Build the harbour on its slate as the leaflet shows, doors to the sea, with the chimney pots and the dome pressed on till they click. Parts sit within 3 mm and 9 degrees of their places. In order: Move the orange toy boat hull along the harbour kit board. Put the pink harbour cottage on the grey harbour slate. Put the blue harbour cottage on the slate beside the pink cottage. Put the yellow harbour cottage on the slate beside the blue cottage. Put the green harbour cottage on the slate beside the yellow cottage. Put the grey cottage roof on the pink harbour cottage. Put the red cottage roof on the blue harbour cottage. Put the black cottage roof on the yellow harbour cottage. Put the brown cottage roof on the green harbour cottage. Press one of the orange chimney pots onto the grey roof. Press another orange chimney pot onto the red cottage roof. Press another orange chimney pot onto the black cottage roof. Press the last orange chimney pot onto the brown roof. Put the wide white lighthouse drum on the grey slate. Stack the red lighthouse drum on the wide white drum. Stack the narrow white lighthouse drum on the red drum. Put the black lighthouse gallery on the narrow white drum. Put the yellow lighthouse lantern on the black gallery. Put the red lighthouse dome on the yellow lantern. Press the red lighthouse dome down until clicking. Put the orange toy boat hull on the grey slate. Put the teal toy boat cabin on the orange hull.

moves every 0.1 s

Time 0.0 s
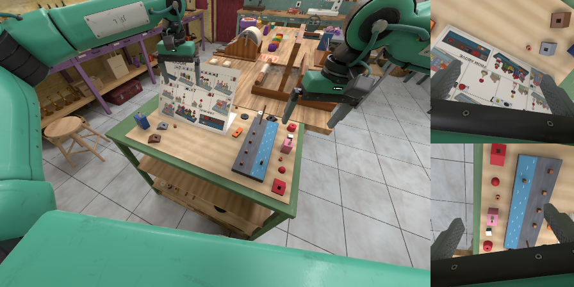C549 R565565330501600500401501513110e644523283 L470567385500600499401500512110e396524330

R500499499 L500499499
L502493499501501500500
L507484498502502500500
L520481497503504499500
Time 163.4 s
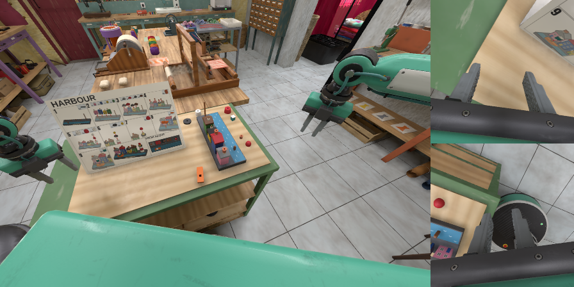C549 R585590346499600500581501441027e647526280 L372610311500600500573500569059e343545220

B502493475
B501497489
hold
hold
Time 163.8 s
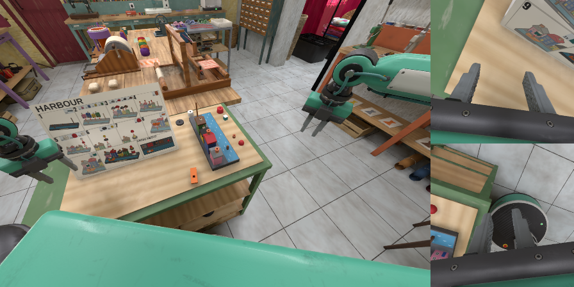C549 R585590346499600500581501441027e649526278 L373610311500600500573500569059e345545223

hold
hold
hold
L497490498500497499500
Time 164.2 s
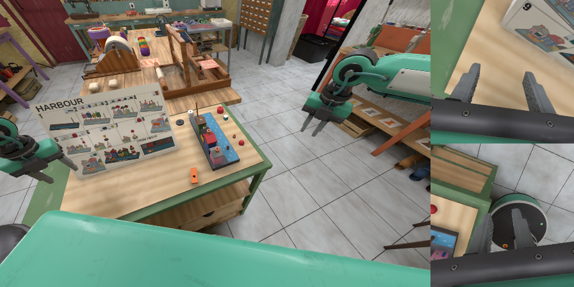C549 R585590346500600500581500441027e649526278 L372610311500600500572500569059e345545223

L490481496499493499500
L476482494498488498500
L463489492497485497500
L455494490497483496500e504498489
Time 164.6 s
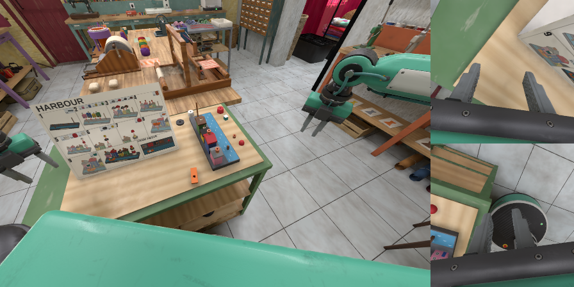C549 R585590346500600500581500441027e649526278 L360603309504600497558500582059e346543219

L454497491497483496495e502502492
L454498492498483496500
L455499496498483496494
L457500506498483496500
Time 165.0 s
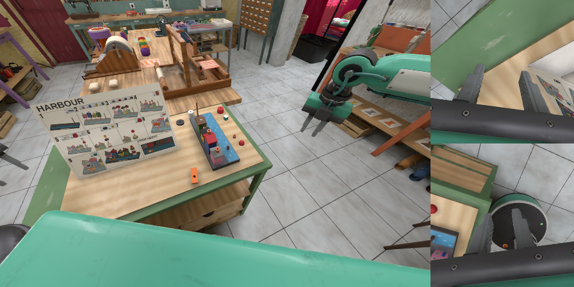C549 R585590346500600500581500441027e649526278 L340603307512599496534500594048e347543216

L462499518498483496494e493505524
L475498531499482496500e491509534
L491498542499482496495e491510540
L504499547500483496500e492509544
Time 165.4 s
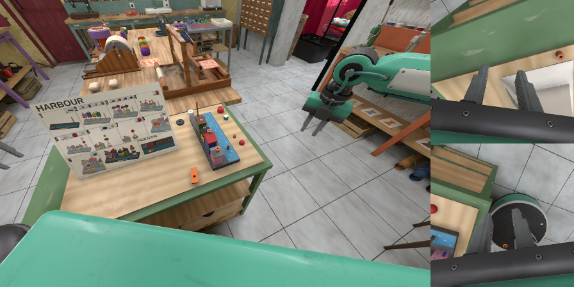C549 R585589346500600500581500441027e649526278 L331603322520598498508500600037e343546230

L512500548500483495496e495510540
L515503546500483495500e497510538
L515509544501483496500e498511536
L514519540501483496500
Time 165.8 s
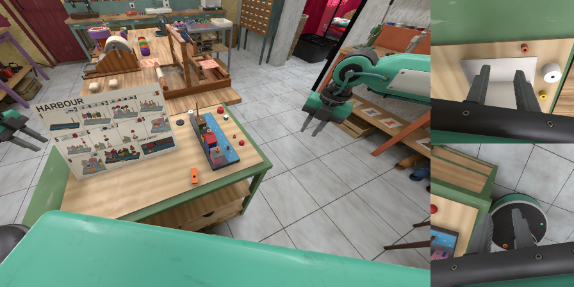C549 R585590346500600500581500441027e649526278 L336607342527596505482500598033e342551246

L512528534502483496500
L509534524502483496500
L506535514502485496500
L502527505502490497500
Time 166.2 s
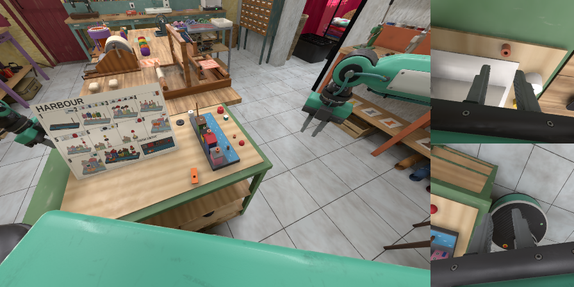C549 R585590346500600500581500441027e649526278 L339622351531594513460500592033e342553254

L501518500501495499500
L501508499
hold
hold
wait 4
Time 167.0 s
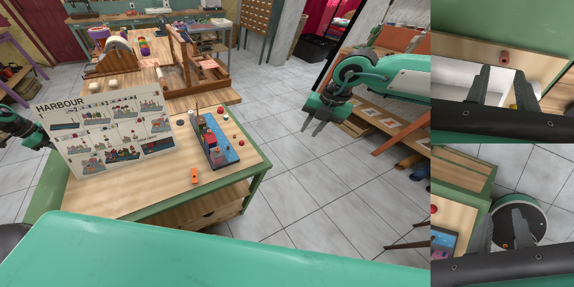C549 R585590346500600500581500441027e649526278 L339625352531594514458500591033e342553255

hold
hold
L503506501500499500500
L505513502
L504517501
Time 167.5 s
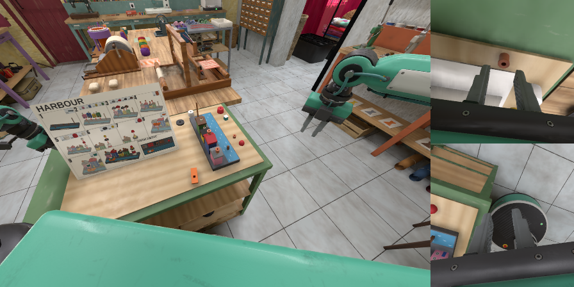C549 R585590346500600500581500441027e649526278 L341629353531594515457500590033e342553256

L501516500
L500510499
L501505499501500500467
L501502499
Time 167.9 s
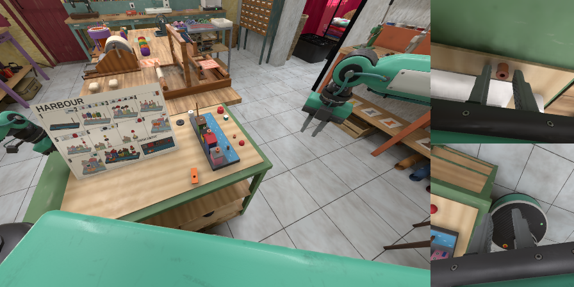C549 R585590346500600500581500441027e649526278 L341634353531594515457500590018e342554257

L501501499
hold
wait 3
L501487499500501500500
L501473498500503500500
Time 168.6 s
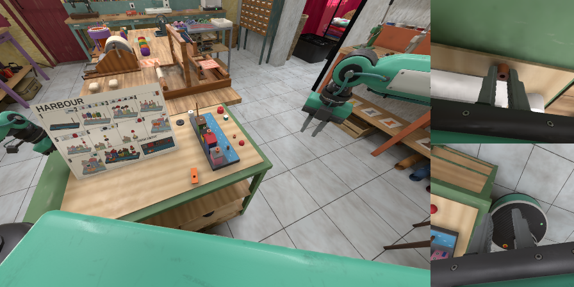C549 R585590346500600500581500441027e649526278 L341632353531594515457500591015e342554257

L501459496500506500500
L501449494500508500500
L502445491500510500500
L502446488500510500500
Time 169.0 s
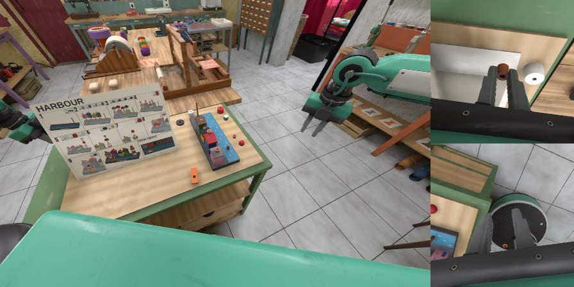C549 R585590346500600500581500441027e649526278 L341612351532594512468499595015e342552253

L503448482500510500500
L504451475499511500500e499501488
L505458465499511500500
L506468456500510499500
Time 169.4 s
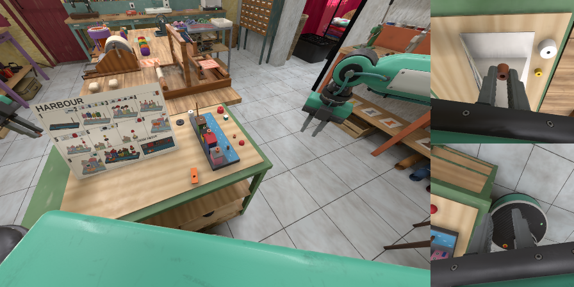C549 R585590346500600500581500441027e649526278 L342591340533594506483500599015e342551246

L506481449500510499500
L508492445500510500500e504495458
L512498445499510500500e507496454
L517499447499511499500e509496456
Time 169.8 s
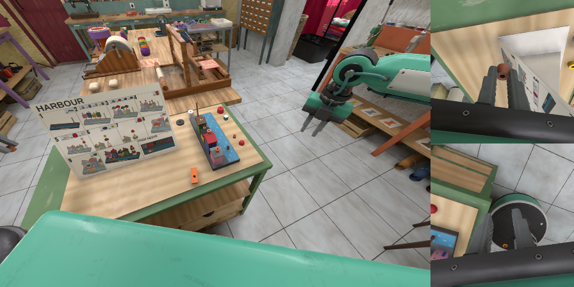C549 R585590346500600500581500441027e649526278 L345586321534594502496499600015e344548227

L528500455499511499500e509498464
L540500466500510500500e508500473
L548500485500510500500e503500490
L552499502500510499500e497500510
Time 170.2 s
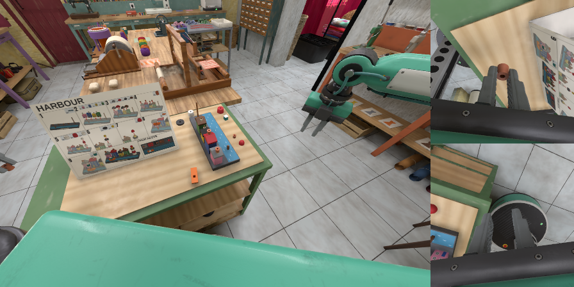C549 R585589346500600500581500441027e649526278 L361586305533594496514499599015e347548215

L552499515499511499500e492501528
L551500522500511499500e490503537
L550500524500510499500e490507544
L549499524500510500500
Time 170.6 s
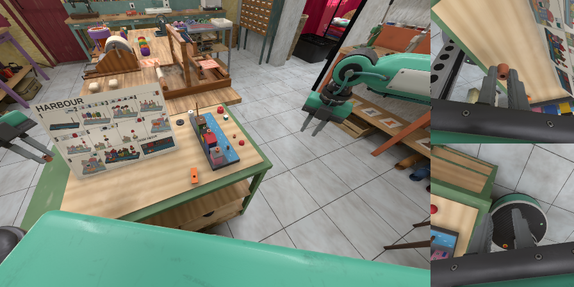C549 R585590346500600500581500441027e649526278 L383586313533594490529500596015e343549229

L549499524500510500500
L549499525501510499500
L548499525501510499500
L548499524500510500500
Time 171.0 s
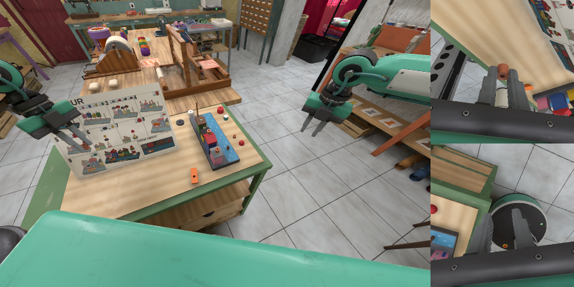C549 R585590346500600500581500441027e649526278 L404587325531594485544500590015e342552253

L548498524500510500500
L548498525501510500500
L548499525501510500500
L548499525500510500500
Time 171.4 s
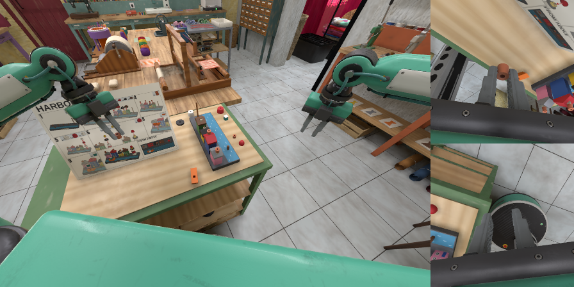C549 R585590346500600500581500441027e649526278 L424586336528594480557500582015e347557281

L548499524500510499500e527505558
L548499524501510499500
L547498525501510500500
L547499525500510500500
